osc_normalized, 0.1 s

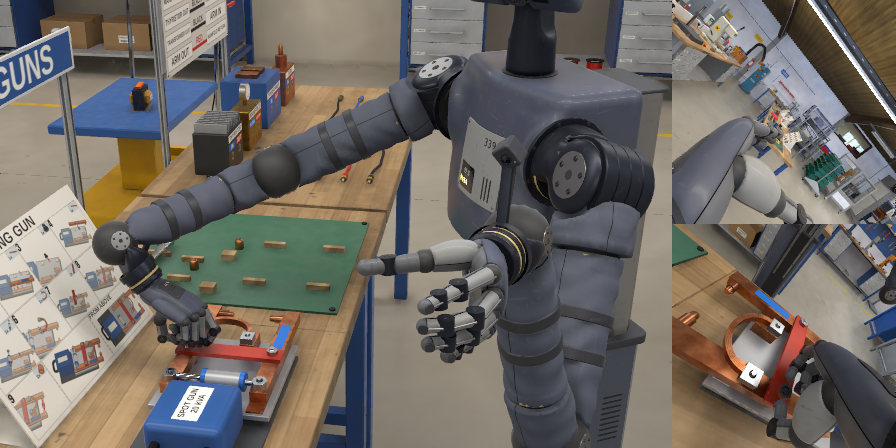R 553 -199 55, 1 1 -100, -86 51 0, 15, tips 17 26 107, 17 68 107, 6 43 74, -10 40 66, -21 39 59. L 462 489 501, 100 8 3, 8 -99 -11, 96, tips 15 12 123, 21 -106 124, 4 -106 125, -13 -107 122, -28 -104 102. Base. Camera 737 1124 872, -30 -86 -41, -95 33 -1

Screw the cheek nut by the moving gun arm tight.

[-0.003, -0.001, 0.003, 0.000, -0.004, 0.247, 0.84, 0.000, 0.000, 0.000, 0.000, 0.000, 0.000, 0.000, 0.000, 0.000, 0.000, 0.000, 0.000, 0.000, 0.000, 0.000, 0.000, 0.000, 0.000, 0.000, 0.000, 0.000, -1.00, 0.000, 0.000, 0.000, 0.000, 0.000, 0.000, 0.000, 0.000, 0.000, 0.000, 0.000, 0.000, 0.000, 0.000, 0.000, 0.000, 0.000, 0.000]
